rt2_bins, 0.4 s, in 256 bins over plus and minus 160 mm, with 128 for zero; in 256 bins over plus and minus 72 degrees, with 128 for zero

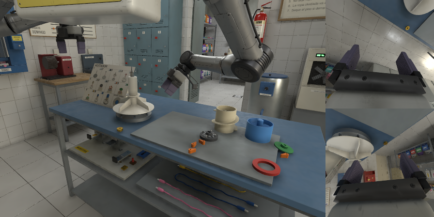R 417 -78 197, -27 56 -79, -89 -45 -1, 94. L 289 344 375, 0 0 -100, 0 -100 0, 94. Base. Camera -438 -314 404, 90 27 -33, 29 -96 1

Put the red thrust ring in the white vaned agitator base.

0 89 61 111 116 122 140 0 128 128 128 128 128 128 0 128 128 128
